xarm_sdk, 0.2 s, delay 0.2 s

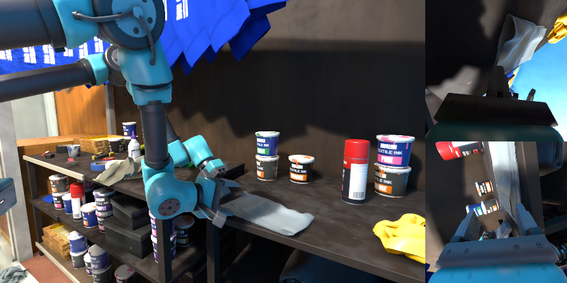R 701 2 755, 96 14 -24, -24 -3 -97, 70. L 735 102 730, 27 -67 -70, 27 -64 72, 0. Camera 437 -517 999, 38 91 -14, 92 -39 -2
right.set_servo_cartesian([701.1, 2.0, 755.2, -104.0, 0.2, -81.6])
right.set_gripper_position(633)
left.set_servo_cartesian([734.7, 102.4, 729.7, 134.2, 0.7, 22.5])
left.set_gripper_position(0)

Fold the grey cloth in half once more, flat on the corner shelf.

right.set_servo_cartesian([645.9, -17.5, 755.3, -103.8, 0.2, -69.9])
left.set_servo_cartesian([734.6, 102.4, 729.7, 134.2, 0.7, 22.5])
